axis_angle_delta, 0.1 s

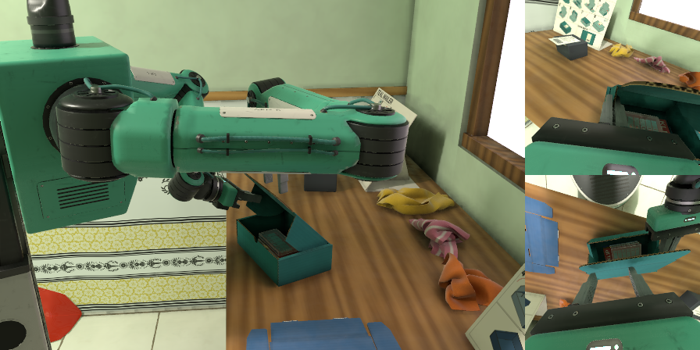R 477 -42 232, 8 0 -100, -2 100 0, 59. L 495 101 131, 91 2 -41, 3 -100 2, 2. Base. Camera -16 -949 674, 42 83 -38, 89 -46 -1

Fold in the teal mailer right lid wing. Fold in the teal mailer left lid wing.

right position: -0.5 -0.1 -0.7; rotation: 0.31 -0.95 0.02 0.3
left position: -0.7 0.1 0.0; rotation: 0.42 0.90 -0.12 0.8; gripper: 2.8
base: 0.0 0.0 0.0
